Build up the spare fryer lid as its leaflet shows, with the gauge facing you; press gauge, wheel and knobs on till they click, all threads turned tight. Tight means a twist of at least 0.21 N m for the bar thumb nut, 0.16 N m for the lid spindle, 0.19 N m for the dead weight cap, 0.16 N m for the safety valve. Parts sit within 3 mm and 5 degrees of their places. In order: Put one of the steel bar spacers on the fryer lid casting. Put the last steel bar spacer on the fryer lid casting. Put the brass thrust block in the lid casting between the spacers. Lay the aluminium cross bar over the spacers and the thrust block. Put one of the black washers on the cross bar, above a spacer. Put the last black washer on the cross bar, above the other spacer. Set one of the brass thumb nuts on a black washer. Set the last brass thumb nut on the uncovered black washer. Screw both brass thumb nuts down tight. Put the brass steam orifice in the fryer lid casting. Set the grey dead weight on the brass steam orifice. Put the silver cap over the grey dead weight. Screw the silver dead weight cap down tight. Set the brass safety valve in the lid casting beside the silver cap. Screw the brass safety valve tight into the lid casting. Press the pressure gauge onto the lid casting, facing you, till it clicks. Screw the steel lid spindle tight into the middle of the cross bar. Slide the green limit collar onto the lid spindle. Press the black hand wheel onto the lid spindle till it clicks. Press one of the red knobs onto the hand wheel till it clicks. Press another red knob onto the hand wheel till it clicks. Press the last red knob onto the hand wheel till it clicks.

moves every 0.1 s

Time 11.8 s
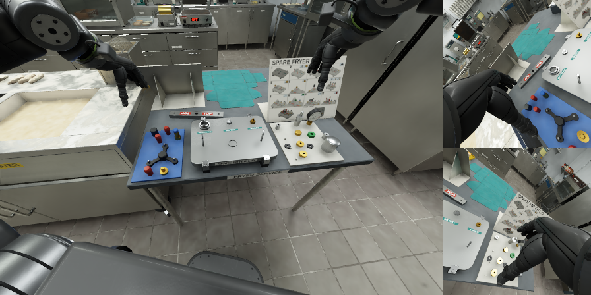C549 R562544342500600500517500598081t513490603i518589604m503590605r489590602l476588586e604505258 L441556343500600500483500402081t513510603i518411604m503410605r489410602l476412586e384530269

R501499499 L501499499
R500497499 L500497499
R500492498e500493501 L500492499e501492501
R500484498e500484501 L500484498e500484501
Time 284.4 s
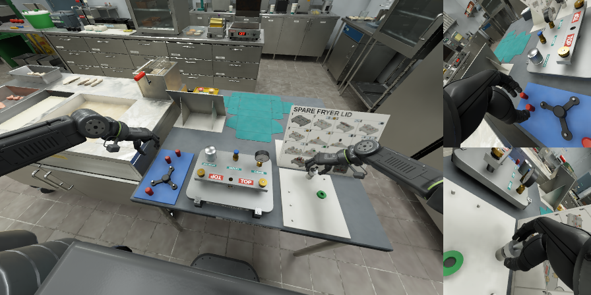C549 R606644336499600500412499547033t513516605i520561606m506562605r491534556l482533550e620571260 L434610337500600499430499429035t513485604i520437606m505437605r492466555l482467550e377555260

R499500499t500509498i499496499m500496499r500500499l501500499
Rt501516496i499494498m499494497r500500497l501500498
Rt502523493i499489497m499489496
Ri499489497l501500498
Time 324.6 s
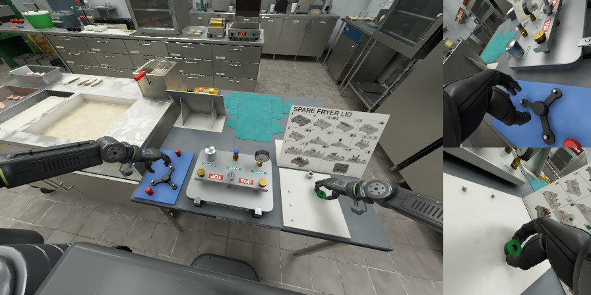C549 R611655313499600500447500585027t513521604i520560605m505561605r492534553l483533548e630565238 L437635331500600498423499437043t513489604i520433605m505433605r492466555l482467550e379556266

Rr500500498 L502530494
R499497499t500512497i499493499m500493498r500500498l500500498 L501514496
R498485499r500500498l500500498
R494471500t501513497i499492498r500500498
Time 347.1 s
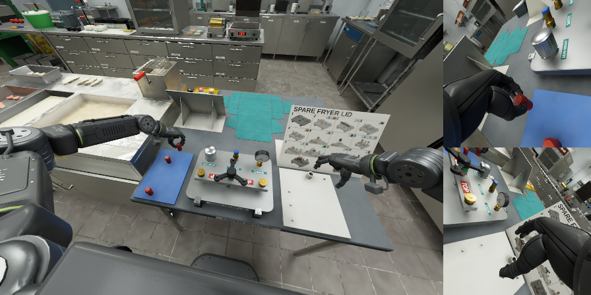C549 R591611310500600500457500590070t513498605i520580606m505581605r492533556l482533550e632554223 L451634364500600500421500438018t513475604i520444605m504444605r492465548l482465543e396561293

L553469474t502475489r500499499
L556472472
L557473472
L557473472
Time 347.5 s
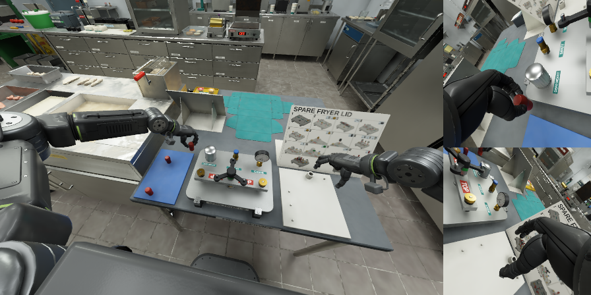C549 R591611310500600500457500590070t513498605i520580606m505581605r492533556l482533550e632554223 L467625357500600500421500438018t513475604i520444605m504444605r492464547l482465543e398554296

L557473472e520485517
L557474471
L557474471
L556473472
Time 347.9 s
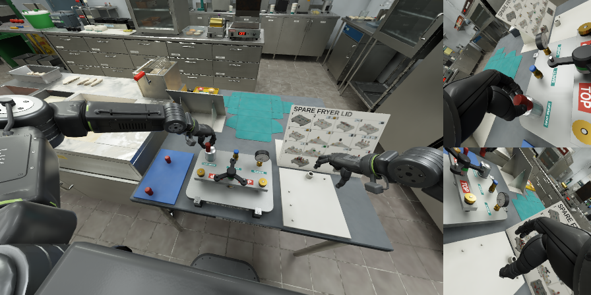C549 R591610310500600500457500590070t513498605i520580606m505581605r492533556l482533550e632554223 L490614346500600500421500439018t513475604i520444605m504444605r492464547l482465543e406549302

L556473472
L554476473e537487520
L546490476
L534504482
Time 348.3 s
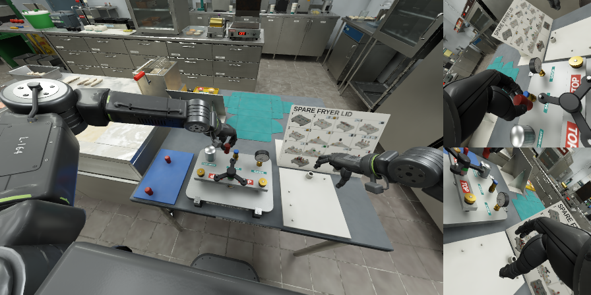C549 R591610310500600500457500590070t513498605i520580606m505581605r492533556l482533550e632554223 L509606337500600500421500438018t513475604i520444605m504444605r492464547l482465543e418545309

L520509489
Lt501475489
hold
hold
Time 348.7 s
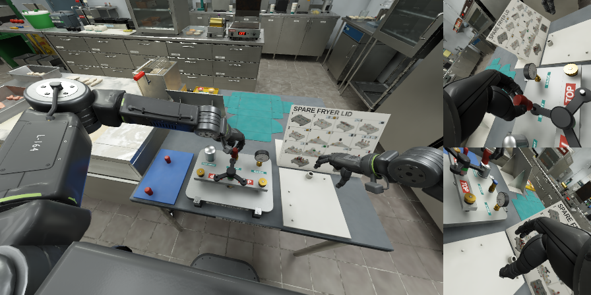C549 R591610310500600500457500590070t513498605i520580606m505581605r492533556l482533550e632554222 L514609335500600500421500438018t512475604i520444605m504444605r492464547l482465543e422547311

hold
hold
hold
L498500499
hold
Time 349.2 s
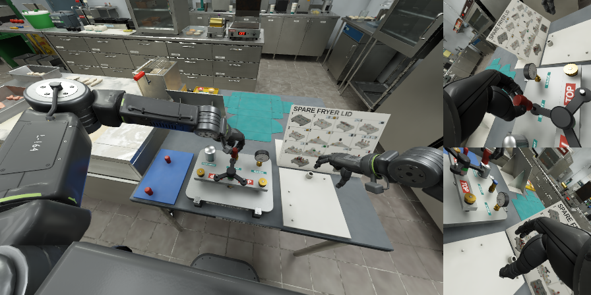C549 R591610310500600500457500590070t513498605i520580606m505581605r492533556l482533550e632554222 L514609335500600500421500439018t511475604i520445605m504444605r492464547l482465543e422547311

hold
hold
hold
L498500498
L498501496
